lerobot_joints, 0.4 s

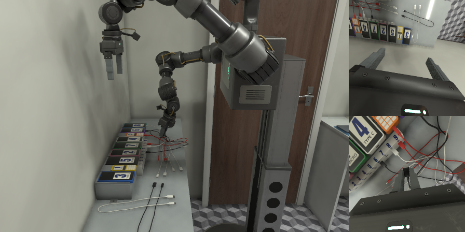R joints 81 18 -125 114 -70 -39 34, 442 -208 917, 31 -16 -94, -44 -90 1, 15. L joints 133 12 -126 80 -74 45 151, 571 184 1339, 0 0 -100, 0 100 0, 110. Torso joints 896. Base. Camera 299 1087 1502, 5 -94 -34, -100 -6 0
{"right_j1.pos": 81.3, "right_j2.pos": 18.3, "right_j3.pos": -124.8, "right_j4.pos": 114.0, "right_j5.pos": -70.3, "right_j6.pos": -39.3, "right_j7.pos": 34.4, "right_grip.pos": 14, "left_j1.pos": 133.3, "left_j2.pos": 12.4, "left_j3.pos": -126.2, "left_j4.pos": 80.4, "left_j5.pos": -74.0, "left_j6.pos": 45.5, "left_j7.pos": 150.7, "left_grip.pos": 100, "t1.pos": 896.4, "forward.pos": 0.0, "left.pos": 0.0, "turn_left.pos": 0.0}

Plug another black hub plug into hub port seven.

{"right_j1.pos": 74.3, "right_j2.pos": 22.0, "right_j3.pos": -124.7, "right_j4.pos": 101.5, "right_j5.pos": -46.8, "right_j6.pos": -41.6, "right_j7.pos": -14.3, "right_grip.pos": 7, "left_j1.pos": 133.4, "left_j2.pos": 12.5, "left_j3.pos": -126.2, "left_j4.pos": 80.5, "left_j5.pos": -74.0, "left_j6.pos": 45.5, "left_j7.pos": 150.6, "left_grip.pos": 100, "t1.pos": 895.7, "forward.pos": 0.2, "left.pos": 0.0, "turn_left.pos": 0.0}
